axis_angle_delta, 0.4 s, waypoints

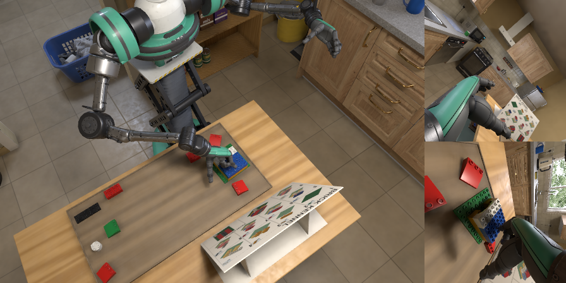R 530 -165 962, 57 -20 -80, 6 98 -20, 70, tips 15 -12 123, 10 102 124, 6 44 74, -10 40 66, -22 39 60. L 472 376 1191, 39 -92 -2, -92 -39 2, 96, tips 15 12 123, 21 -106 124, 4 -106 125, -13 -107 122, -28 -104 102. Base. Camera 892 -484 2014, -40 31 -86, 66 75 -4

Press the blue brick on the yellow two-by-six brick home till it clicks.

right position: -0.1 -0.2 -2.0; rotation: -0.85 0.47 -0.23 1.1; gripper: 7.1; thumb: -0.1 0.0 0.0; index: 0.6 0.7 -0.2; middle: 0.0 0.0 0.0; ring: 0.0 0.0 0.0; little: 0.0 0.0 0.0
left position: 0.3 0.1 -0.2; rotation: -0.06 1.00 0.07 0.2
base: 0.0 0.0 0.0
